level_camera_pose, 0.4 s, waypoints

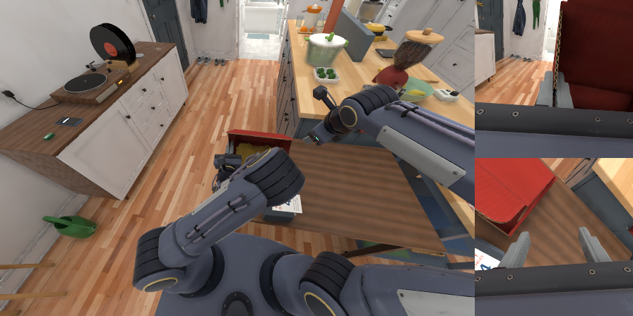R 260 367 385, 6 82 56, 77 -40 50, 69. L -31 523 480, 8 -8 99, 99 -8 -8, 3. Base. Camera 688, 0 79 61, 100 0 0
R565592346506582556577460550069 L492631370508492599599492492003 B500500500

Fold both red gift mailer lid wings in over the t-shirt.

R558586350504590543559463572079 L492631370507492599599492492005
